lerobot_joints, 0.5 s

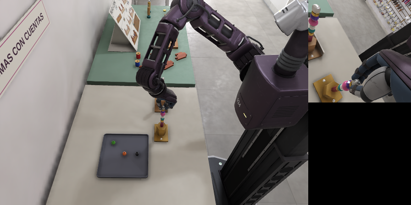R joints 129 13 -141 102 -33 75 30, 396 -83 186, 13 5 -99, -94 -31 -14, 7, tips 13 28 104, 20 47 105, 6 49 105, -8 36 47, -18 35 43. Torso joints 692. Base. Camera 501 466 832, -8 -66 -74, -100 9 3
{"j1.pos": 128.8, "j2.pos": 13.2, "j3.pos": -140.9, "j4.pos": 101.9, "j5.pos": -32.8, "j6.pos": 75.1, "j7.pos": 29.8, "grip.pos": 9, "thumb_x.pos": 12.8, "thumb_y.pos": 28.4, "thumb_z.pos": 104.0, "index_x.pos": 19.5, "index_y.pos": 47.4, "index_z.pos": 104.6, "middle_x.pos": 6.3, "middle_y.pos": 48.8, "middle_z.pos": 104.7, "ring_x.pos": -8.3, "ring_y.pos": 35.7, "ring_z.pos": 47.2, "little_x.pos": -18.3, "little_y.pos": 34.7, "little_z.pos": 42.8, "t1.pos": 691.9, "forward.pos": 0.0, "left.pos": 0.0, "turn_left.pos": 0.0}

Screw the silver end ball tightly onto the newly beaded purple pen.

{"j1.pos": 126.1, "j2.pos": 24.3, "j3.pos": -137.5, "j4.pos": 103.3, "j5.pos": -29.2, "j6.pos": 67.0, "j7.pos": 62.5, "grip.pos": 0, "thumb_x.pos": 14.7, "thumb_y.pos": 47.5, "thumb_z.pos": 96.3, "index_x.pos": 18.2, "index_y.pos": 38.2, "index_z.pos": 100.8, "middle_x.pos": 4.9, "middle_y.pos": 38.0, "middle_z.pos": 99.0, "ring_x.pos": -8.4, "ring_y.pos": 35.8, "ring_z.pos": 47.1, "little_x.pos": -18.0, "little_y.pos": 34.8, "little_z.pos": 42.6, "t1.pos": 692.1, "forward.pos": 0.0, "left.pos": 0.1, "turn_left.pos": 0.0}
